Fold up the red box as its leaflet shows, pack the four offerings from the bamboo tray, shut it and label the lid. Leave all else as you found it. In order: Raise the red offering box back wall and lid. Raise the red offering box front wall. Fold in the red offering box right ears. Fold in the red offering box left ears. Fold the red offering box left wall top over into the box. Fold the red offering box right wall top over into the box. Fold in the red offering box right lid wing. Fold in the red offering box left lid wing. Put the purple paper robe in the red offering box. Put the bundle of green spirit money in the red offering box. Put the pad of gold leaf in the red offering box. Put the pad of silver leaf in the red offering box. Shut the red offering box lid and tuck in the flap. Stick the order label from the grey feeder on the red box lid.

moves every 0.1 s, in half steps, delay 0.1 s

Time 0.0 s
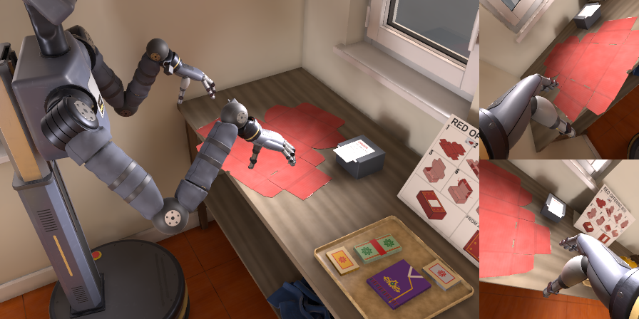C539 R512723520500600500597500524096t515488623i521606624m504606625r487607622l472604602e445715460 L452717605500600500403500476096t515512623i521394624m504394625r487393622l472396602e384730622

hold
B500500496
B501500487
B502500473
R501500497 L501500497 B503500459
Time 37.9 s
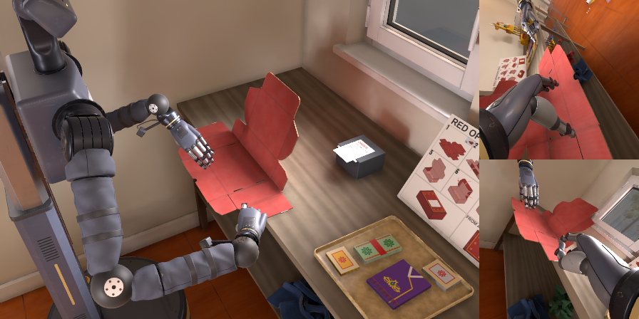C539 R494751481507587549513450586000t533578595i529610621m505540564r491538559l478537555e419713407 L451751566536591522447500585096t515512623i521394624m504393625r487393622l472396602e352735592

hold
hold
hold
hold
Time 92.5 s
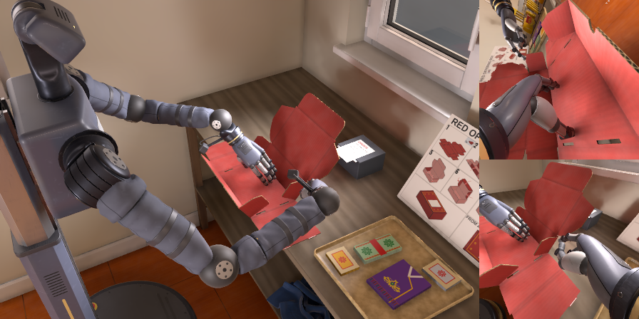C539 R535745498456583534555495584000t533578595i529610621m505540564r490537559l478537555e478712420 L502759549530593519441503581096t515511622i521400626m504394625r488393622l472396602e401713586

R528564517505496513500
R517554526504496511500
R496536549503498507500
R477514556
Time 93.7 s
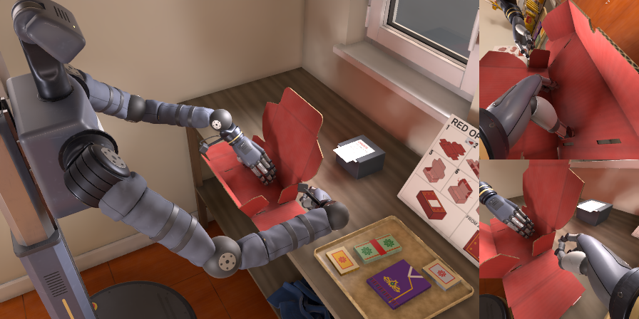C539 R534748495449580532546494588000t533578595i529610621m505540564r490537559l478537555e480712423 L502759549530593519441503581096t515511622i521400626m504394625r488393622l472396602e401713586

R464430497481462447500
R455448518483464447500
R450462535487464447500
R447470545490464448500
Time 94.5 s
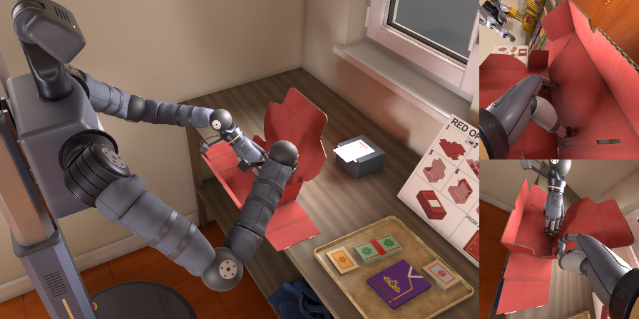C539 R517727500516599502492500600000t533578595i529610622m505540564r490537559l478537555e480708412 L502759549530593519441503581096t515511622i521400626m504394625r488393622l472396602e401713586

R507504501501500502500
hold
R505504502
hold
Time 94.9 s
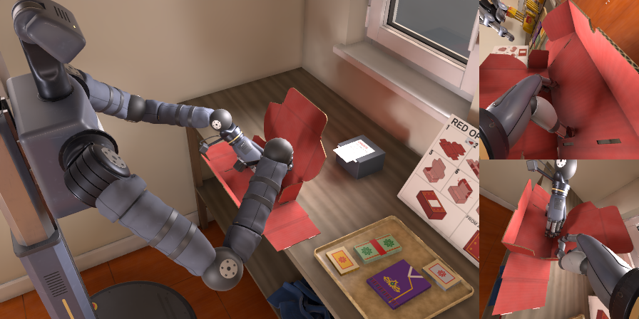C539 R517727500518598502490500599000t533578595i529610622m505540564r490537559l478537555e480708412 L502759549530593519441503581096t515511622i521400626m504394625r488393622l472396602e401713586

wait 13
Li503509502
hold
hold
hold
hold
hold
hold
hold
hold
Le499516486
Re503496497 Le494530470
L498536505e492538458
Le492538454
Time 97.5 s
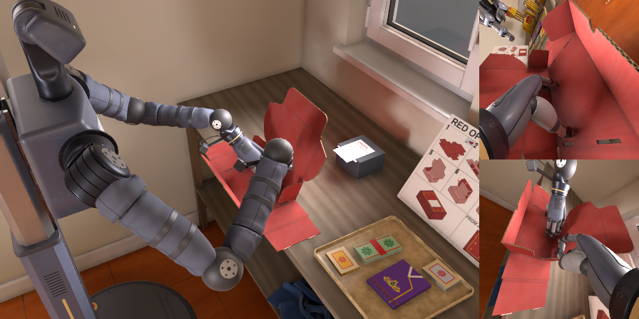C539 R517727500517598502490500599000t533578595i529610622m505540564r490537559l478537555e480708412 L502759549530593519441503581096t516510622i521399626m504394625r488393622l472396602e400715583

Lt503498501e493538451
Le494530459
L497536508
hold
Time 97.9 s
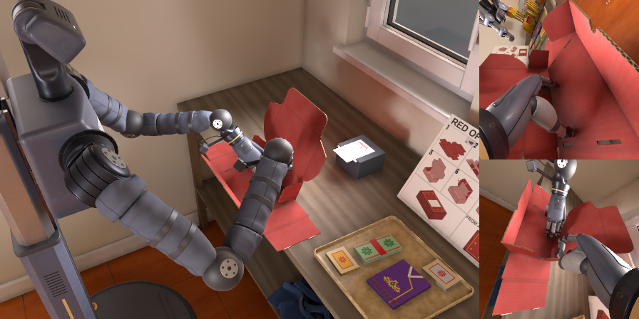C539 R517727500518598502490500599000t533578595i529610622m505540564r490537559l478537555e480708412 L502759549531593518441503581096t515511622i521400626m504394625r488393622l472396602e399722575

L497536508
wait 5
Rt500499501i499500500
Rt500489512m500499508r500501500
Rt495460529i497498502m500506535r501501501
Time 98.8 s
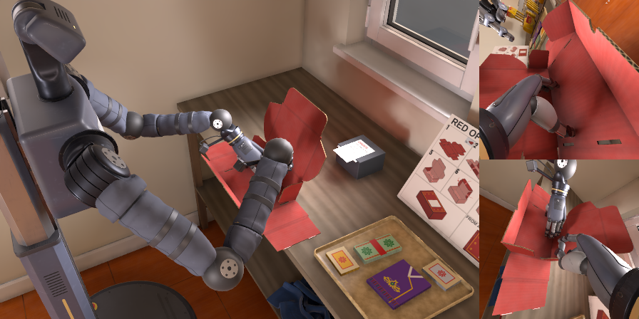C539 R517727500518598502490500599000t533578595i529610622m505540564r490537559l478537555e480708412 L502759549530593519441503581096t515511622i521400626m504394625r488393622l472396602e399722575

Rt489432530i496497502m500531555r500502504l501500501
Rt486426517i496496502m500565550r500501504l501501503
Rt487447502m501561527
Rt491470496m502535507r500500502 Li502508501
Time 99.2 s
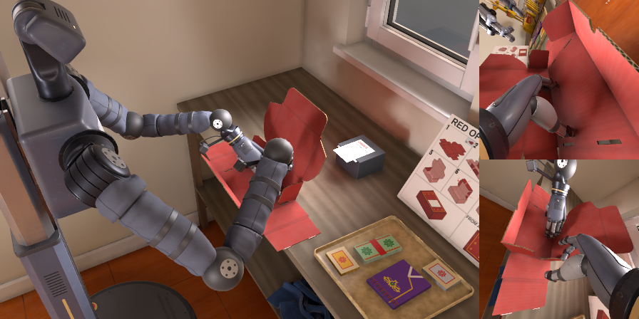C539 R517727500518598502490500599071t521508627i525607624m505581624r490539562l479538557e480708412 L502759549530593519441503581096t516511622i521400626m504394625r488393622l472396602e399722575

Rm501514500r500500502l501500501
Rl501500501
Rm500504499r500501501 Li502509502
Rr500501501l500501501
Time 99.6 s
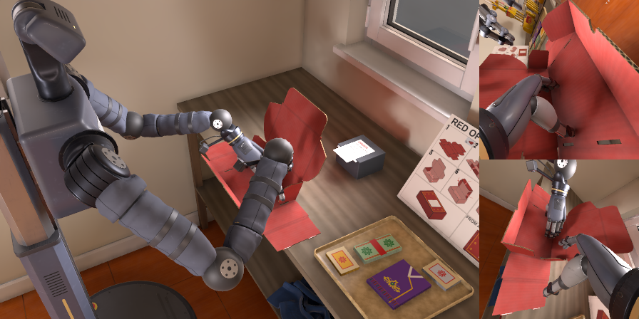C539 R517727500518598502490500599096t515488623i524606624m506606626r490539564l479538558e480708412 L502759549530593519441503581096t515511622i521400625m504394625r488393622l472396602e399722575

Rr500501501
Rr500501501l500501501 L495518504
L491486499
L487450494502498506500i503511502
L484422493t499502501i501502501
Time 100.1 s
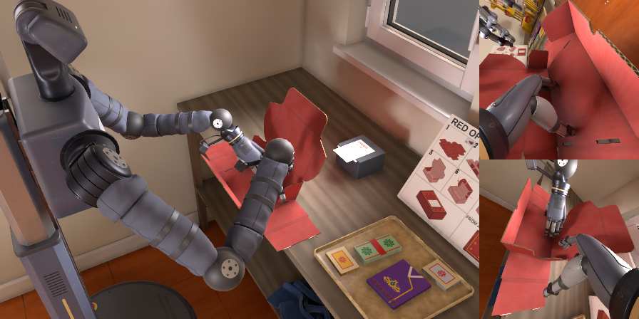C539 R517727501517599502490500599096t515488623i524606624m506607625r490540566l479539560e480708412 L501758549528594519441501581095t518509623i521404626m504394625r488393622l472396602e399722575

R484504526500492496500 L471414507491494504500t497503500i499490498
R468518575503480490500 L448420536474488510500i498487497
R455530615503472486500 L424438556464482512500i499489497e435498537
R452532627504470483500 L403464558460478507500
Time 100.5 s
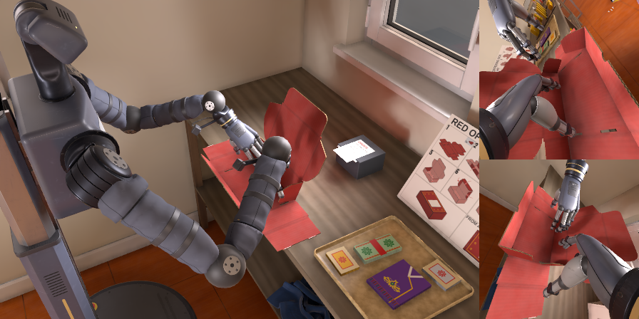C539 R515729508520598504483499599096t515488623i524606624m506607625r490540566l479539560e481709417 L494741550524596513437505577096t516511623i522400626m504394625r488393622l472396602e397719581

R457546603503474486500 L388492543461476500500
R471572561503484490500 L380520524467474494500
R485590527502492495500 L379536510472474490500e325514473
R494594507 L379542505471474488500e322502455
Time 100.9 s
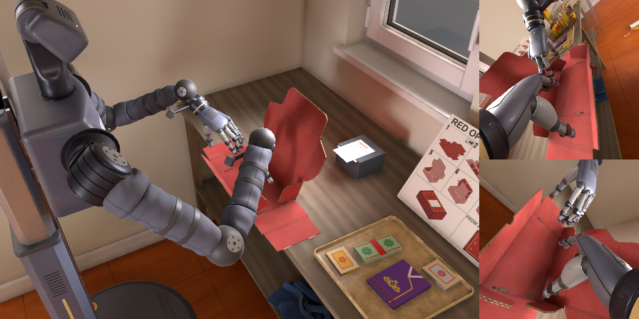C539 R506739530528595510465501594096t515488623i524606624m506607625r490540566l479539560e479713432 L472738559524597490425525561096t515512623i521394624m504394625r488393622l472396602e369722585

R497580499 L379544505471472488500e325486441
R500562496 L377544506472472490500e337474425
R502548495 L405534504479478491500e381474434
R501546493 L453518502
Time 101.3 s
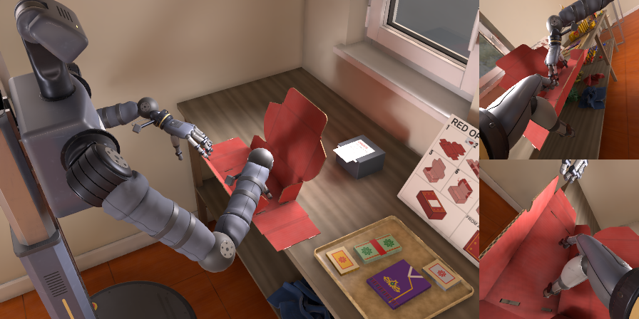C539 R506757531529595511464500593096t515488623i524606624m506607625r490540566l479539560e474718432 L446746560536590476418543538096t515512623i521394624m504394625r488393622l472396602e332720572

R502538495 L492506501498496501500
hold
R503534497494500500500t502500500i502498501 L504506505
hold
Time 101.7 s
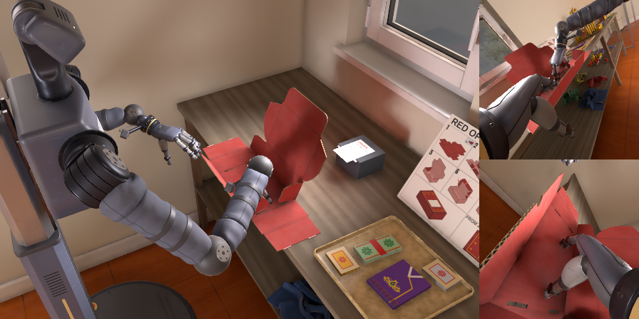C539 R505759530529595514464498593096t513487623i522607623m506607625r490540566l479539560e472719431 L440748560539588475417546531096t515512623i521394624m504394625r488393622l472396602e325718568

Rt503501500i503498501
R505532496t504501501i504498501
Rt504502501
Rt504502501i504497501 L510504503
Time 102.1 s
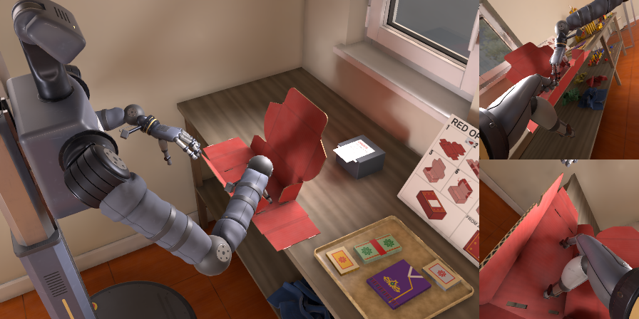C539 R505759531529595514464498593096t514486622i522606624m506607625r490540566l479539560e473720431 L439748560539589475417546531096t515512623i521394624m504394625r488393622l472396602e325718568

Ri504497501
Rt504503501 L509504501
R504534494t504503501i505497501
L505502502
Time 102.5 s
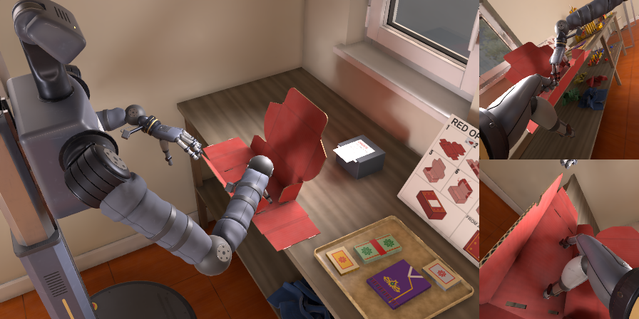C539 R505759531529595514464497593096t514486622i523607624m506607625r490540566l479539560e473720431 L440749560539589475417546531096t515512623i521394624m504394625r488393622l472396602e326718568

Rt504504501
R502534495t504504501i504496501
hold
Rt504504501 L503502503
Ri504494502 Lt512495502i500495498m500497500
Rt504505501 Lt544466499i501486494m500485498r499494498l499498499
Ri504492502 Lt559435482i504473483m500471492r498484493l497496498
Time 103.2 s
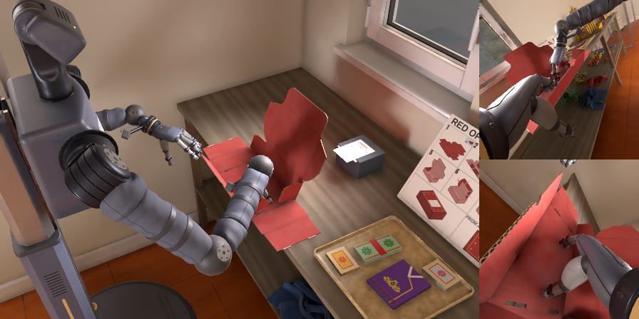C539 R506759531529595513464498593096t515487622i524608623m506607625r490540566l479539560e473719431 L440749560539589475417546531096t517511623i521393624m504393625r488393622l472396602e326718568

Ri504490503 Lt544412462i505469476m501463482r496469483l493489492
Rt505504501i503489503 Lt500413452i504478481r496475485l490483484
Ri503486504 Lt486444464m500486489r497480484l492487488
Rt504504501i503485504 Lt484474482i501496495m500493494
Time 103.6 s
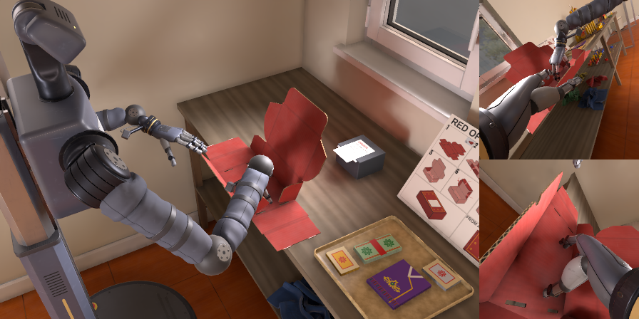C539 R506759531529595513464498593096t515487622i524608623m506607625r490540566l479539560e473719431 L440749560539589475417546531051t577425592i526361602m504356610r484365608l465386595e326718568

Rt504505501i502483505 Lt493493496i501501502m500503503l498498497
Lt494506510i501512511m500546520r501520514l500506505
Ri502484504 Lt488514517i502520517m501596502r504575518l505541517
Lt479520517i502522516m501599461r507603481l514575497
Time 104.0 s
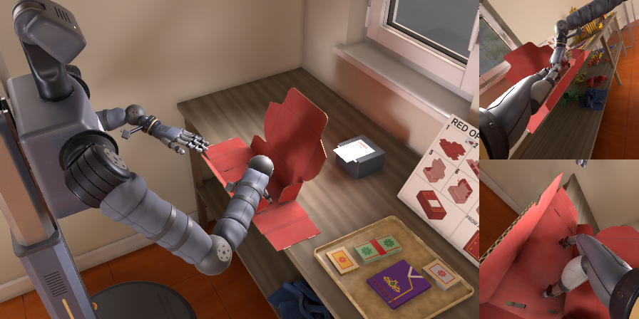C539 R506759531529595514464497593096t515486622i524607624m506607625r490540566l479539560e473719431 L440749560539589475417546531023t560399577i527361602m504362615r483360603l461382591e326718568

Lt477515511i502516510m500562442r506580445l516574463
Lt483510504m500518458r504535446l506542450
Lt493502498i500508504r501504474l505510468
Lt499503500i499507503m500500493r500500493l504499490
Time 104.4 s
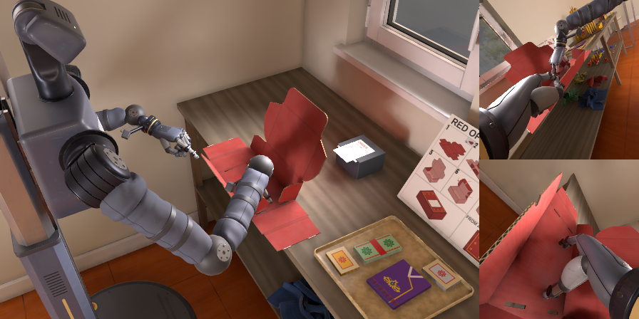C539 R506759531529595514464497593096t515486622i524606624m506607625r490540566l479539560e473719431 L440749560539589475417546531000t535419595i530384618m505461571r490464568l475465568e326718568

Lt500503501m500499495r500499495l501499496
Lt500503502l501499496
hold
hold
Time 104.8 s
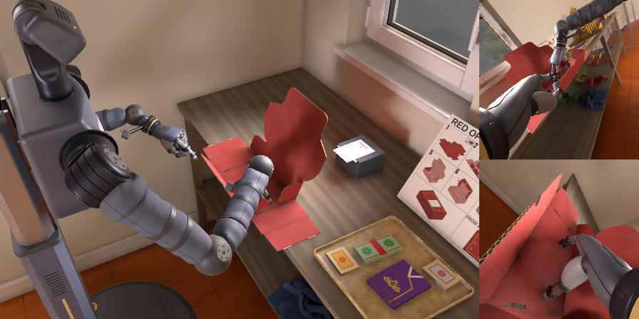C539 R506759531529595514464497593096t515486622i524606624m506607625r490540566l479539560e473719431 L440749560539589475417546531000t533422594i529390621m505460564r490463560l478463556e326718568

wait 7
Rt504506501
hold
hold
hold
Rt504506502
hold
hold
Rt504507502
hold
hold
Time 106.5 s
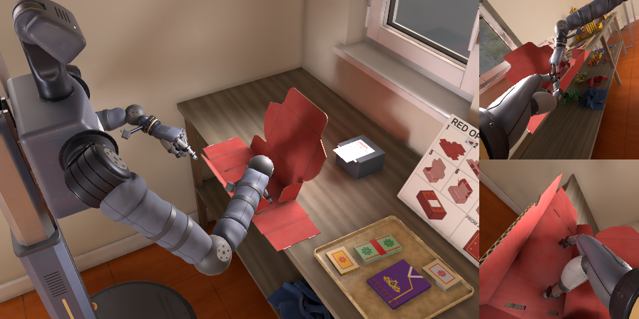C539 R506759531529595514464497593096t515486622i524606624m506607625r490540566l479539560e473720431 L440749560539589475417546531000t533422595i529390621m505460564r490463559l478463554e326718568

Rt504506501
hold
hold
Rt504507502
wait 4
L524536484497498488500
L546566469496496478500
Rt504506501 L556560469496494480500
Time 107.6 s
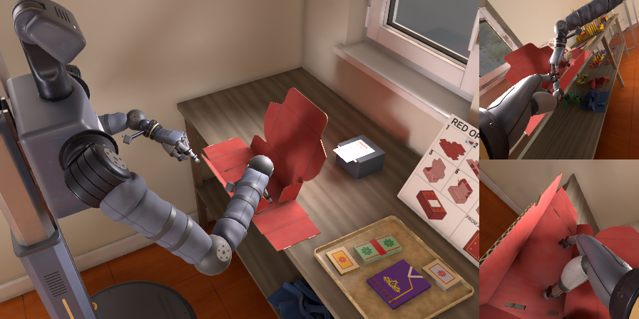C539 R506759531529595514464497593096t515486622i524606624m506607625r490540566l479539560e473719431 L443753557544586474419551530000t533422595i529390621m505460564r490463559l478463554e327720565

L556536484499496487500
L554502511503500501500
L544480534503504512500
Rt504506502 L509484548501502508500
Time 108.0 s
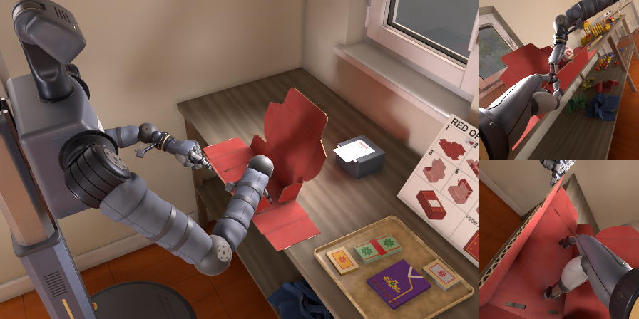C539 R506759531529595514464497593096t515486622i524607624m506607625r490540566l479539560e473720431 L455758556549583475422555529000t533422595i529391621m505460564r490463559l478463554e336728560

L473502552498500501500
L460506546499498509500
L464502538500500522500i500499500
L473498528502502532500
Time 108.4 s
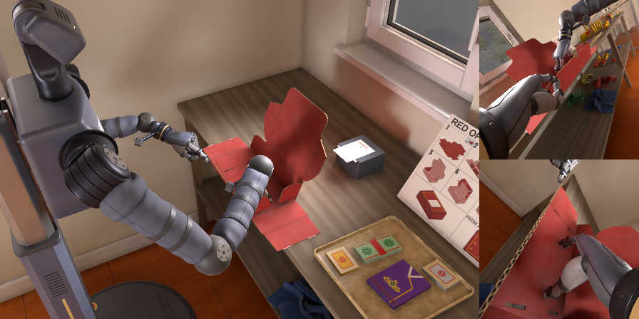C539 R505759531529595514464497593096t515486622i524606624m506607625r490540566l479539560e473720431 L449757566544586474419550529000t533422595i529391621m505460564r490463559l478463554e335724567

L481498523501504534500
Rt504506501 L499496529502504532500
L521498537502506527500
L553498535503514518500
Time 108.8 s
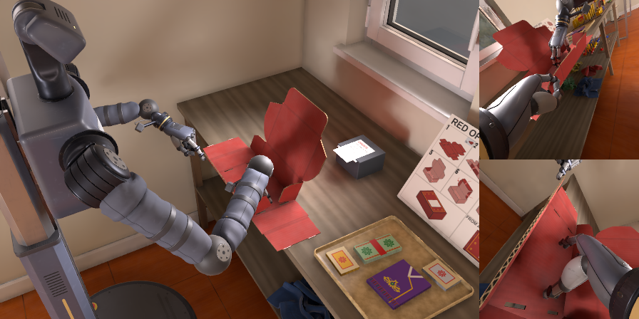C539 R506759531529595514464497593096t515486622i524606624m506607625r490540566l479539560e473720431 L445756571522594475410530533000t533422595i529390621m505460564r490463559l478463554e335718578

Rt504506501 L578498527504522509500
L586498511502530506500
L582498491505532507500
L571496474509534505500
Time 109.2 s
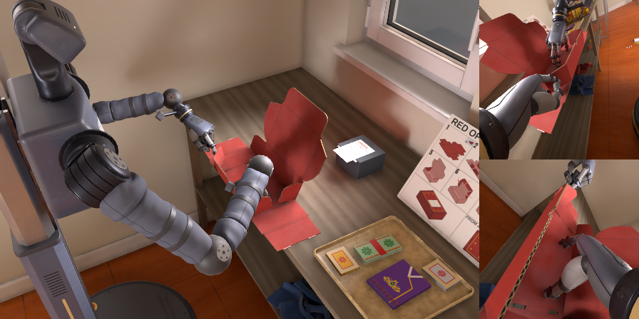C539 R506759531529595514464497593096t515487622i524606624m506607625r490540566l479539560e473720431 L459755575510596474416522549000t533422595i529391622m505460564r490463559l478463554e356718587

L559494464512534502500
L543496457513532499500i500498499
L526498451512532497500i500497499
L506500446511534496500i500497499
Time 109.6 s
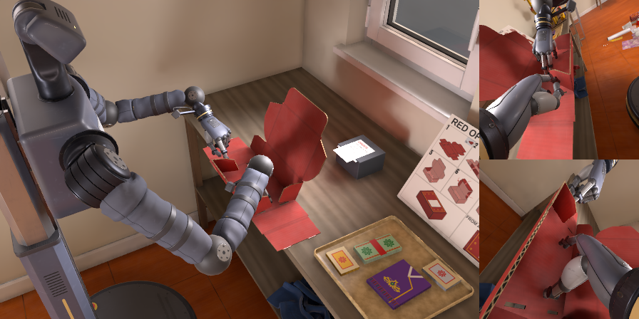C539 R506759531529595514464497593096t515487622i524606624m506607625r490540566l479539560e473719431 L470754567504598481431516570000t533422595i528391622m505460564r490463559l478463554e375719589

L494500447509532494500
L493500466503518497500
L498496490500506500500i501499500
L504464505
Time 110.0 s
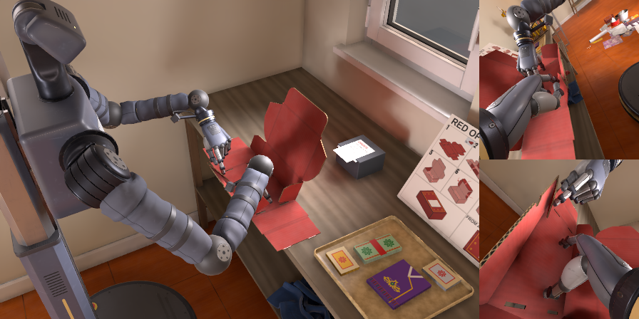C539 R506759531529595514464497593096t515487622i524606624m506607625r490540566l479539560e473719431 L468753558504599486445514582000t533422595i528389621m505460564r490463559l478463554e379719588

L509430512498498501500
L505428535495490498500i501500500
L499450563492480497500i501501500
L496478592490468496500i500501500e456492513
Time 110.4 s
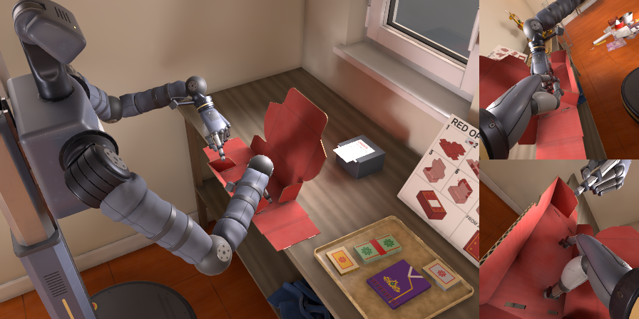C539 R506759531529595514464497593096t515487622i524606624m506607625r490540566l479539560e473719431 L469740563506599484441516579000t533422595i529389621m505460564r490463559l478463554e380716591

L495502612486460493500i500501500
L506522616487460488500
L521536612489464483500
L542552604493470477500
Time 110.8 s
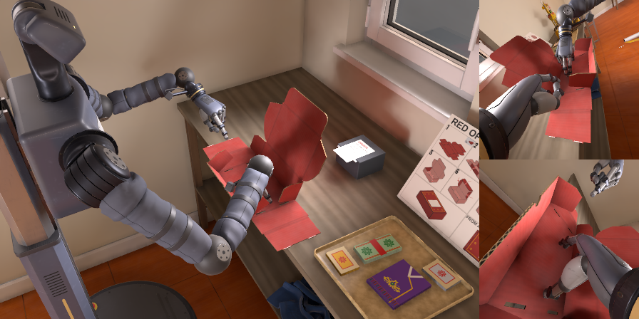C539 R506759531529595514464497593096t515487622i524606624m506607625r490540566l479539560e473719431 L469740585519596478424528558000t533422595i529390621m505460564r490463559l478463554e370715593

L558562595496476474500
L573562574496484480500
L587556549497492486500
L591548517498498490500
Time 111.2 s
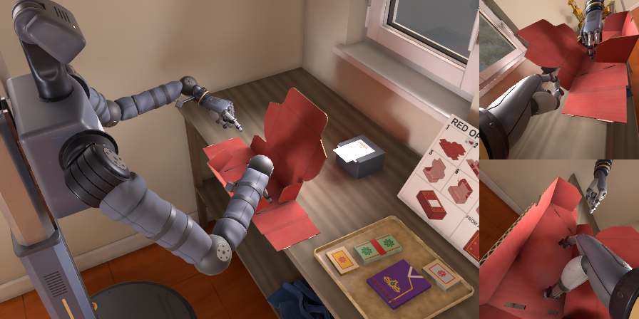C539 R506759531529595514464497593096t515487622i524606624m506607625r490540566l479539560e473719431 L481752604537590477421543544000t533422595i529390621m505460564r490463559l478463554e377718589

L584540490500500494500
L547526462502498499500
L505512442503496503500
L466500436506490510500
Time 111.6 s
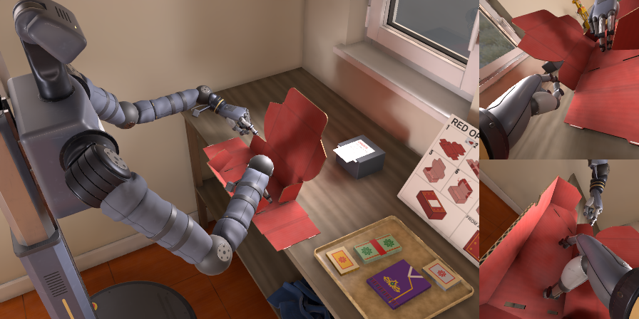C539 R506759531529595514464497593096t515487622i524606624m506607625r490540566l479539560e473719431 L494758600540589478422546543000t533422595i529390621m505460564r490463559l478463554e392718585

L448494435507486519500
L457492429507482523500i500501500
L478490423506478526500
L497488423501474525500
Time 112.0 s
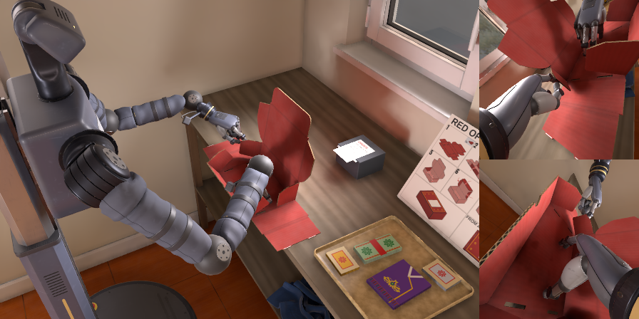C539 R506759531529595514464497593096t515487622i524606624m506607625r490540566l479539560e473719431 L484757585530595487412533535000t533422595i528390621m505460564r490463559l478463554e375723583

L512490428497474525500i501500500
L532492434494474524500
L549490444496472523500i502500500
L560490457498468522500i502499500
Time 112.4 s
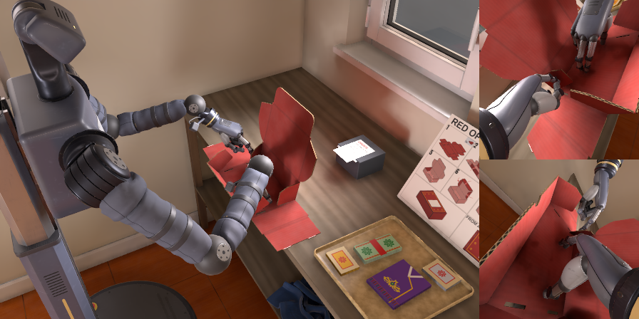C539 R506759531529595514464497593096t515487622i524606624m506607625r490540566l479539560e473719431 L486754570515598490403517516000t533422595i528392622m505460564r490463559l478463554e377726578

L563492470499470520500
L543496485500482511500i501498500
L518494497i501497499
L501466502
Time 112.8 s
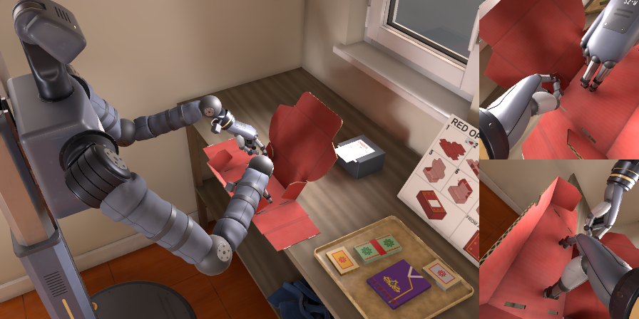C539 R506759531529595514464497593096t515487622i524606624m506607625r490540566l479539560e473719431 L496752564506599491400506499000t533422595i530391622m505460564r490463559l478463554e392727571

L495434504i500498499
L475432514500502496500e487494516
L451450528502502488500
L422480546503504480500i499501500
